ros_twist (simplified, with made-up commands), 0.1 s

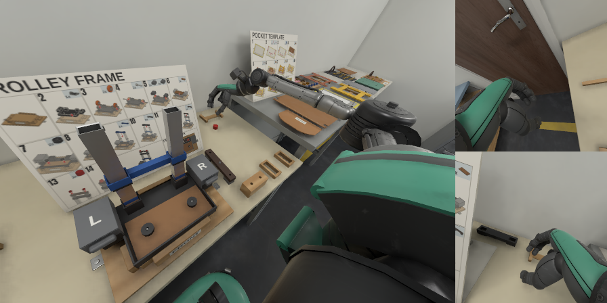R 609 -439 877, 14 36 -92, 99 -8 12, 40, tips 14 20 124, 23 74 126, 6 75 126, -10 40 66, -22 39 60. L 391 497 929, 0 0 -100, -90 -44 0, 31, tips 15 -24 125, 24 -70 125, 6 -70 125, -10 -40 66, -21 -39 60. Base. Head -42 34. Camera 169 -59 1199, 46 -55 -69, -65 -74 16

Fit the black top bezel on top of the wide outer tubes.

right_twist: {linear: {x: 0.193, y: 0.066, z: -0.088}, angular: {x: 0.32, y: -0.15, z: -0.04}}
right_gripper: {position: 0.040}
right_thumb: {thumb_x: 0.000, thumb_y: 0.000, thumb_z: 0.000}
right_index: {index_x: 0.000, index_y: 0.000, index_z: 0.000}
right_middle: {middle_x: 0.000, middle_y: 0.000, middle_z: 0.000}
right_ring: {ring_x: 0.000, ring_y: 0.000, ring_z: 0.000}
right_little: {little_x: 0.000, little_y: 0.000, little_z: 0.000}
left_twist: {linear: {x: 0.000, y: 0.000, z: 0.000}, angular: {x: 0.00, y: 0.00, z: 0.00}}
left_gripper: {position: 0.031}
left_thumb: {thumb_x: 0.000, thumb_y: 0.000, thumb_z: 0.000}
left_index: {index_x: 0.000, index_y: 0.000, index_z: 0.000}
left_middle: {middle_x: 0.000, middle_y: 0.000, middle_z: 0.000}
left_ring: {ring_x: 0.000, ring_y: 0.000, ring_z: 0.000}
left_little: {little_x: 0.000, little_y: 0.000, little_z: 0.000}
cmd_vel: {linear: {x: 0.000, y: 0.000}, angular: {z: 0.00}}
head: {pan: 0.00, tilt: 0.00}
